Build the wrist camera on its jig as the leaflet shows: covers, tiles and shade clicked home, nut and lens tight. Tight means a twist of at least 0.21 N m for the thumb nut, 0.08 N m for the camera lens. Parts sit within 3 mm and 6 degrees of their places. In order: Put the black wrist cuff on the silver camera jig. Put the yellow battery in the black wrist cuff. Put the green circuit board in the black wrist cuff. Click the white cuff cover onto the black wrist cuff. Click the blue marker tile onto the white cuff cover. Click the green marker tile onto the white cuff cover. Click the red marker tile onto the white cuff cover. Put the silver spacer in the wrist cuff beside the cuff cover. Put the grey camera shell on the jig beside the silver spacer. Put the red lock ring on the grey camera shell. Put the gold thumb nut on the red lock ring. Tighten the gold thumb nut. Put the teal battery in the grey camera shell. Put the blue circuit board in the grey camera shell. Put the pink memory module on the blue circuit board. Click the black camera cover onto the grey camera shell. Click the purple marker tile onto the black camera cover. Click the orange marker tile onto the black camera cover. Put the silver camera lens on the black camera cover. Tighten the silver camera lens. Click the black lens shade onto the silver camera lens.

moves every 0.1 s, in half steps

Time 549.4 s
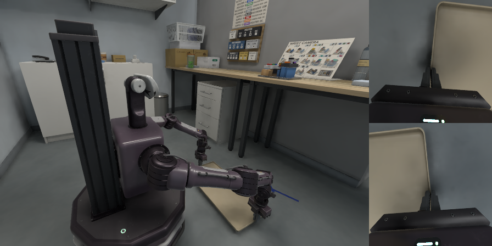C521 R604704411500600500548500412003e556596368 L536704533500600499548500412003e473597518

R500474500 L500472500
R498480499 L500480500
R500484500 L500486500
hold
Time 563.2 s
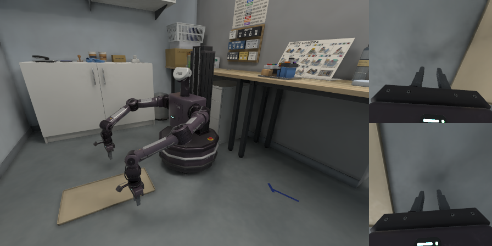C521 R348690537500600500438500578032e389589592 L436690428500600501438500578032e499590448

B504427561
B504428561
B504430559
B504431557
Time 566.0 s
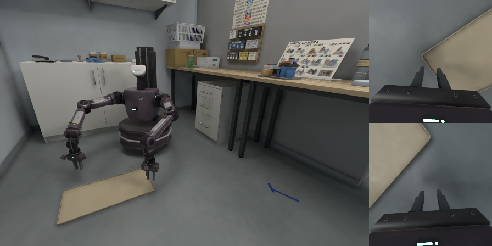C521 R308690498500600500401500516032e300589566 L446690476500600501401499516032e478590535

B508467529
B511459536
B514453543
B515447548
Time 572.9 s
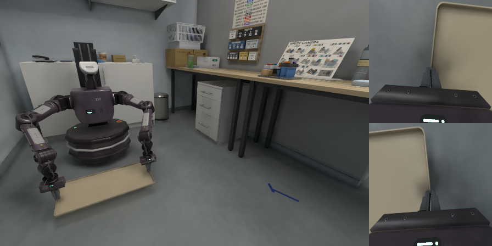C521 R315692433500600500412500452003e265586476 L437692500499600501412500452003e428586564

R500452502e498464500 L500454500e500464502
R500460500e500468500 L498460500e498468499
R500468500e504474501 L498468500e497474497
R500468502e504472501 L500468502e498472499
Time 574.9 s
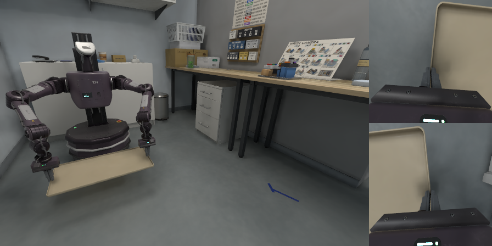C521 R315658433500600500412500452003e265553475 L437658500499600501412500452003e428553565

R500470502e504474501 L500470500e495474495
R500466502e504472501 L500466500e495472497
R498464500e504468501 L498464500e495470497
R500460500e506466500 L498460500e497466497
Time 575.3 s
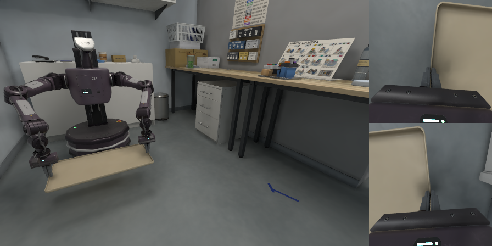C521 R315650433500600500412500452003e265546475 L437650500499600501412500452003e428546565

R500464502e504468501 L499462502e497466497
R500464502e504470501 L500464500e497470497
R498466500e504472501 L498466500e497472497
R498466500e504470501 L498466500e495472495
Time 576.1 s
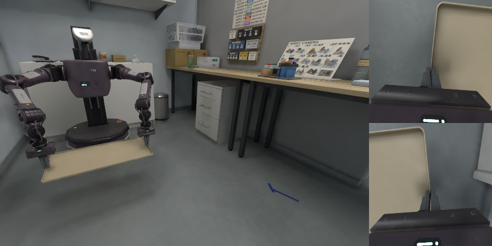C521 R315636433500600500412500452003e264531475 L437636500499600501412500452003e428531565

R500466500e504472501 L500466500e495472495
R500466502e504472501 L498468500e495474495
R499464502e504470501 L499464502e497470497
R499462502e504468501 L499462502e497468497
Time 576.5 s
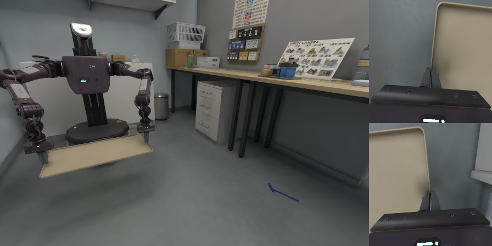C521 R315629433500600500412500452003e264524475 L437629500499600501412500452003e428524565

R500462502e506466500 L500460500e495468495
R500460502e506466500 L500460500e495466495
R500458500e506466500 L498458500e497464495
R498462500e504466501 L498460500e497466495
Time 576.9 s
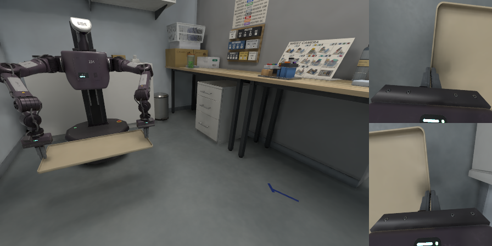C521 R315621433500600500412500452003e264516475 L437621500499600501412500452003e428516565

R499468502e506470500 L499468502e497472497
R500468502e506474500 L499470502e495474495
R500464502e506470500 L500464502e495470495
R500460502e504466501 L500458500e495466495
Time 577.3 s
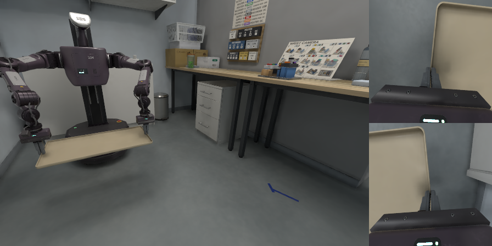C521 R315614433500600500412500452003e264509475 L437614500499600501412500452003e428509565

R498460500e506466500 L498460500e497466495
R498464500e506470500 L498464500e495470495
R500464502e506468500 L499464502e495470495
R500462502e506466500 L499462502e495468495
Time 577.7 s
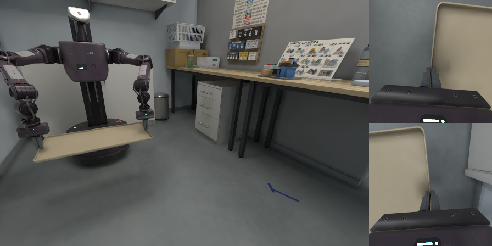C521 R315606433500600500412500452003e264502475 L437606500499600501412500452003e428501565

R500462502e506468500 L499462502e495468495
R499468502e509470502 L498468500e494468493
R499476502e509476502 L498476500e494474491
R500482502e509486502 L498482500e494486493
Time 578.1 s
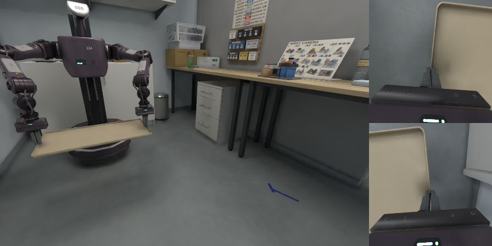C521 R315600433500600500412500452003e265494476 L437600500499600501412500452003e428494565

R500488502e508496500 L500488502e494496493
Re505500503
hold
hold
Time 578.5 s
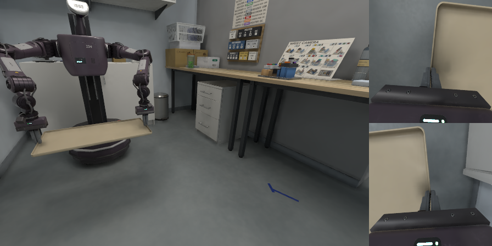C521 R315599433500600500412500452003e265494476 L437599500499600501412500452003e428493565

hold
R498492500 L498492500
R498488500e506492500 L498486500e497494497
R499480502e506484500 L499480502e497486497
R500474502e506480500 L499474502e495480495
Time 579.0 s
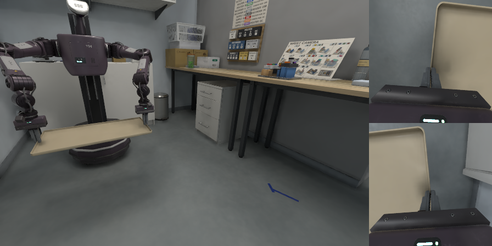C521 R315597433500600500412500452003e265492476 L437597500499600501412500452003e428491565

R500468502e508474500 L499470502e494474493
R499464502e506470500 L499464502e497470495
R499458502e504466501 L498456500e497466497
R499454502e504466501 L498452500e497464497
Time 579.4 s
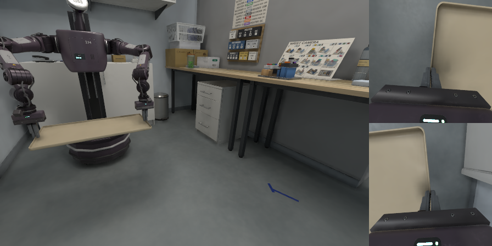C521 R315590433500600500412500452003e264485475 L437589500499600501412500452003e428484565

R500452502e506462500 L499452502e497462497
R500456502e506462500 L499456502e497464495
R500464502e509468502 L500466500e494470493
R499462502e506468500 L500464500e494468493
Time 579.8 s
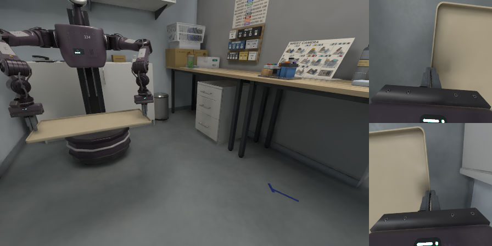C521 R315581433500600500412500452003e264476475 L437581500499600501412500452003e428476565

R499462502e506468500 L498462500e494468493
R499460502e506466500 L499458502e497464495
R500464502e508470500 L499464502e495470495
R500464500e509470502 L498464500e495472495
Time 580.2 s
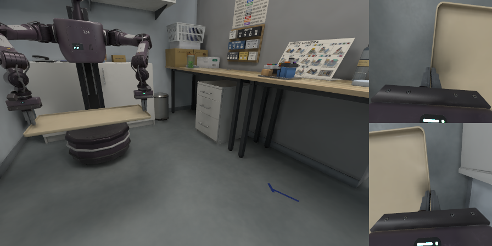C521 R315573433500600500412500452003e264468475 L437573500499600501412500452003e428468565

R499464502e508468500 L499464502e494468493
R499460502e506466500 L499460502e497466495
R499464502e506470500 L499462502e495470495
R499462502e508470500 L498462500e494468493
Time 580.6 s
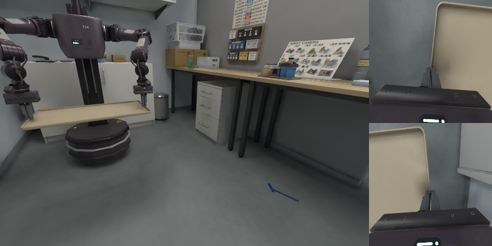C521 R315565433500600500412500452003e264461475 L437565500499600501412500452003e428461566

R499460502e506468500 L498462500e494468493
R500462502e508468500 L499462502e494470493
R500462502e511466501 L499462502e494468493
R500456502e508462500 L499456502e494462493
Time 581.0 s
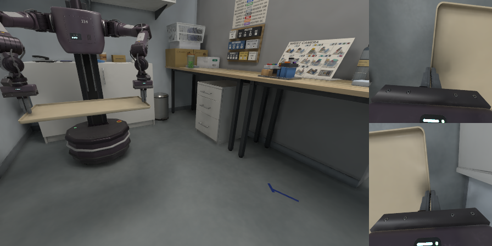C521 R315558433500600500412500452003e264453475 L437558500499600501412500452003e428453565

R499458502e506464500 L499458502e494464493
R499460502e506466500 L499460502e494466493
R499464502e508468500 L498462500e494468493
R499464502e506470500 L498464500e494470493
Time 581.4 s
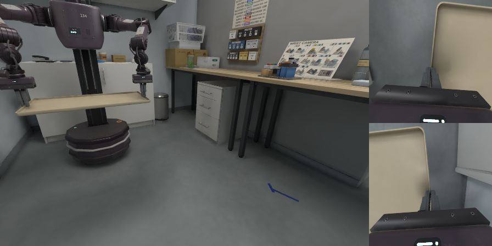C521 R315550433500600500412500452003e264445475 L437549500499600501412500452003e428445565

R499464502e506472500 L499466502e494472493
R499466502e508470500 L499464502e494470493
R499466502e508472500 L499466502e494470493
R499466502e508472500 L499466502e494474493
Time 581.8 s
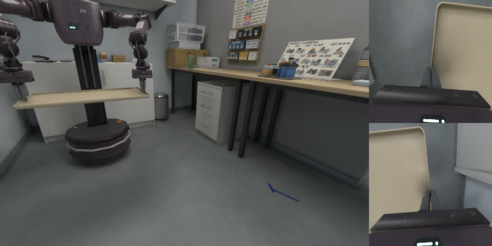C521 R315543433500600500412500452003e264438475 L437543500499600501412500452003e428438565

R499466502e509472502 L499466502e494472493
R500462502e509468502 L499462502e494468493
R499460502e508466500 L499460502e494468493
R499458502e508466500 L499458502e496466493
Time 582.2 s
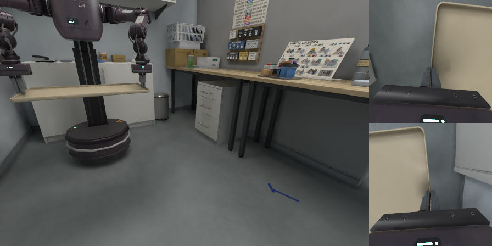C521 R315535433500600500412500452003e264430475 L437535500499600501412500452003e428430566

R499462502e508470500 L499462502e494470493
R499464502e508470500 L499462502e494470493
R499466502e511470501 L499466502e494470491
R499460502e511466501 L498462500e494466491
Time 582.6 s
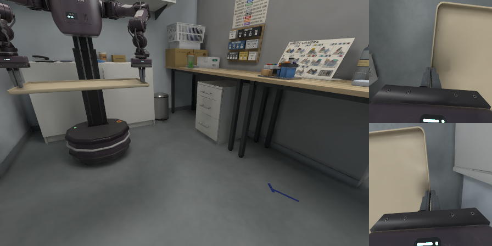C521 R315528433500600500412500452003e264423475 L437528500499600501412500452003e428423566

R499458502e508464500 L499458502e494464493
R499462502e508468500 L499462502e494468493
R499466502e511472501 L499466502e494472491
R499464502e511468501 L499462502e494468493
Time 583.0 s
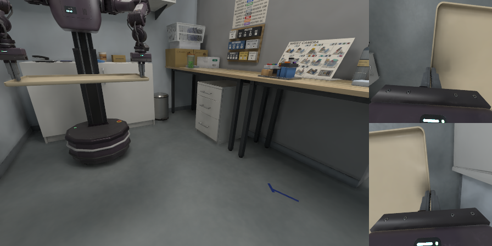C521 R315520433500600500412500452003e264415475 L437520500499600501412500452003e428415565

R499460502e508466500 L499460502e494466493
R499462502e508470500 L499464502e494470493
R499468502e509474502 L499468502e494476491
R499468502e509474502 L499466502e494474493
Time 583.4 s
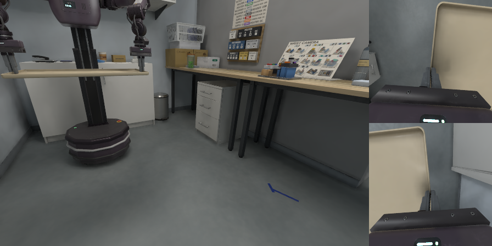C521 R315513433500600500412500452003e264408475 L437513500499600501412500452003e428408566

R499468502e509474502 L499466502e494472493
R499466502e511474501 L499466502e494472491
R499462504e511468501 L499462502e494468491
R499460504e510464499 L499460502e494466491
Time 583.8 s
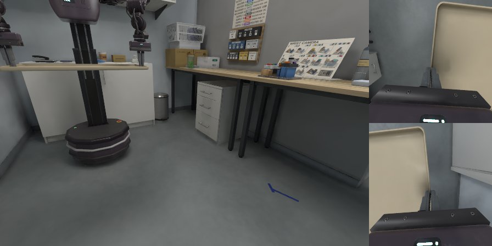C521 R315506433500600500412500452003e264401475 L437506500499600501412500452003e428401566

R499462502e511468501 L499464502e494470491
R499470502e513472501 L497470503e491474490
R499478502e515480502 L499476502e491478488
R499484502e511488501 L499484502e491486488
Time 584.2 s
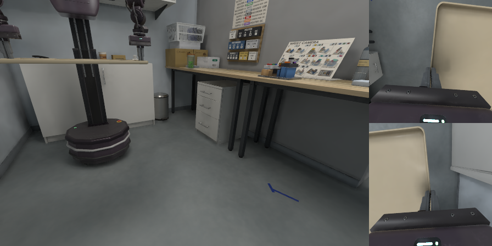C521 R315500433500600500412500452003e264394476 L437499500499600501412500452003e428394565

Re511498501
hold
hold
hold
B501501502
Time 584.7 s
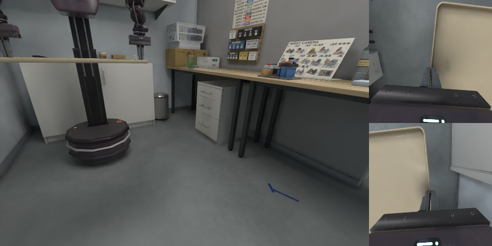C521 R315499433500600500412500452003e265394476 L437499500499600501412500452003e428393565

B503502507
B507503514
B510504521
B513506528
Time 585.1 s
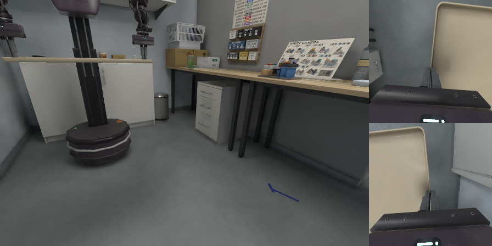C521 R323499431500600500414500449003e272394472 L442499503499600501414500448003e431393568

B515508534
B518509539
B521511545
R499494504 B523512551
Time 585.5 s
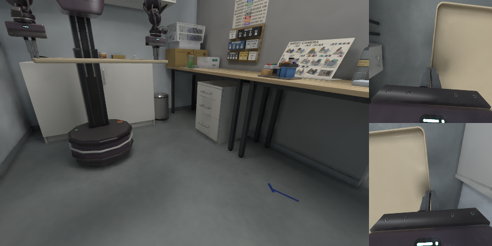C521 R349499430500600500421500439003e293394464 L459499515499600501421500439003e440393578

B525513557
B527514561
B530516566
L499496504 B531517569
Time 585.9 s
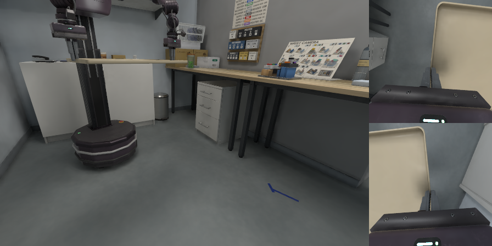C521 R390499433500600500433500425003e328394457 L482499538499600500434500425003e452393596

B533518573
B534519576
B535520579
B536520581
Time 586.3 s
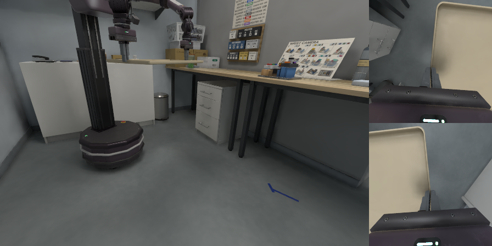C521 R439499448500600500452500412003e374394457 L505499571499600500453500412003e462393621

B536520582
B537521583
B537521584
B537520583
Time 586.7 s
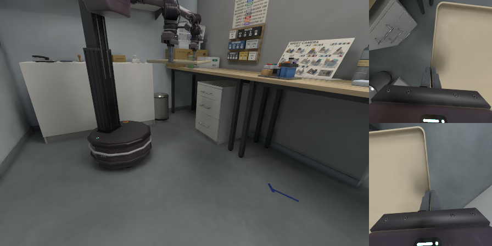C521 R487499477500600500476500403003e421394469 L520499613499600500476500403003e466393650

B537520583
R496496501500500498500 B537521582
R496496501 B536520581
B534519578
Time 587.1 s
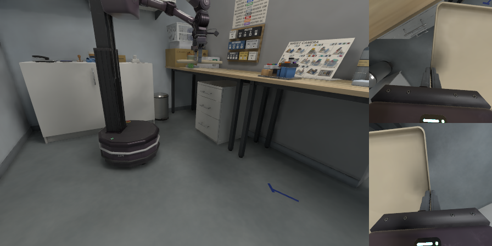C521 R526499517500600500501500400003e464394492 L524499656499600500501500400003e462393679

B533519575
B532518571
B530516568
B529515565
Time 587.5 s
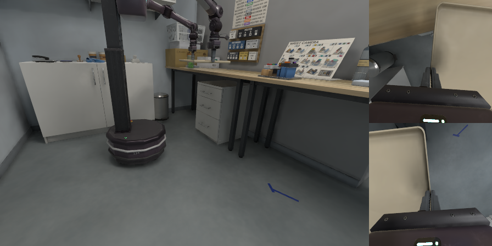C521 R551499560500600500523500403003e496394522 L518499695499600499523499403003e453393704

B527514560
B525513554
B522511549
B520510544
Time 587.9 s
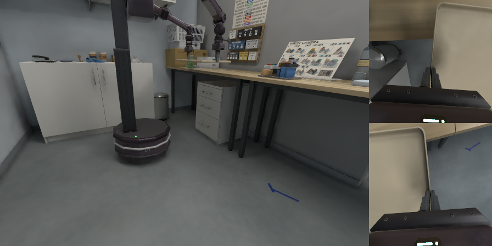C521 R564499595500600500539500408003e516394548 L508499723500600499540499408003e442393720

B517509538
B514507531
B511505525
B509504519
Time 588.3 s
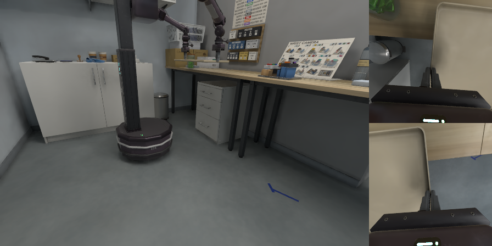C521 R568499617500600500548500412003e526394565 L500499738500600499549499413003e435393729

B506503512
B502501505
hold
hold
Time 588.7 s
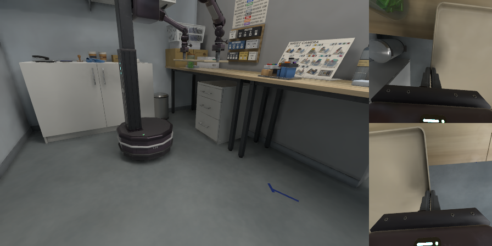C521 R569499622500600500550500414003e527394569 L498499742500600499551499414003e433393731

hold
hold
hold
B501500500
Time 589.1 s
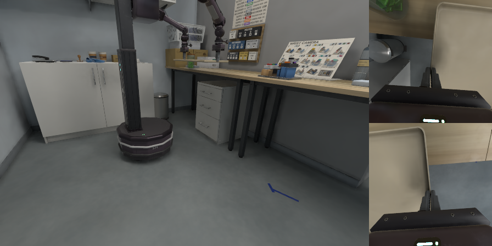C521 R569499621500600500550500414003e527394569 L498499741500600499551500414003e433393731

B505500500
B511500500
B518499500
B524499499
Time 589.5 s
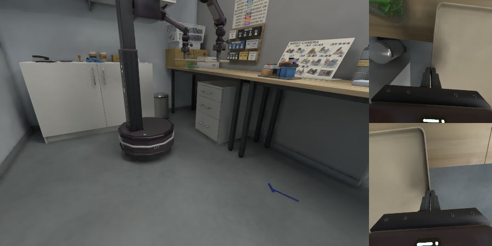C521 R572498623500600500550500414003e531394572 L501498743500600499551499414003e437393733

L502498500 B529499499
B534500499
B538499500
B541499499
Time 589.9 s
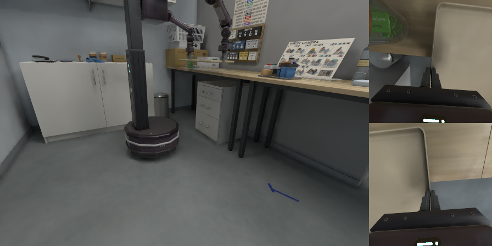C521 R585499630500600500550500413003e544394578 L515499750500600499550500414003e451393739

B543499499
B545499499
B545499500
B544499499
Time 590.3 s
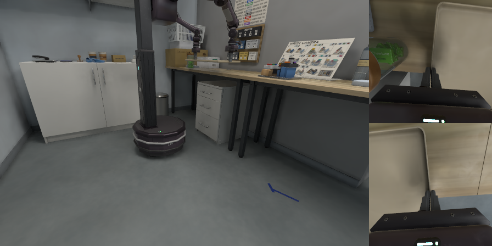C521 R603499639500600500550500413003e561394587 L533499759500600499550500413003e468393749

B542499499
B540499499
L495496497 B536499500
B532499500
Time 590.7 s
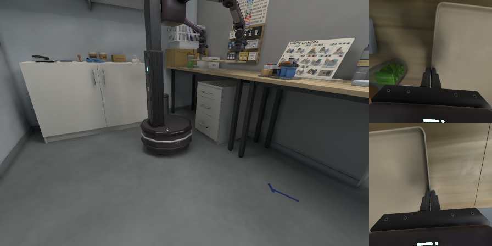C521 R617499646500600500550500413003e576394595 L547499767500600499550500413003e483393757

B527499499
B521500499
B515500500
B508500500
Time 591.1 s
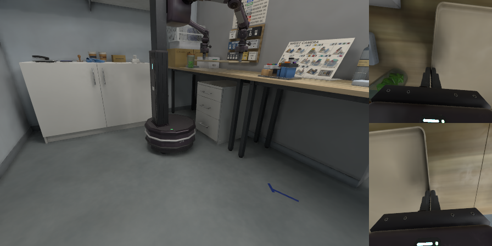C521 R627499651500600500550500413003e585393599 L557499772499600499550500413003e492393762

hold
hold
hold
hold
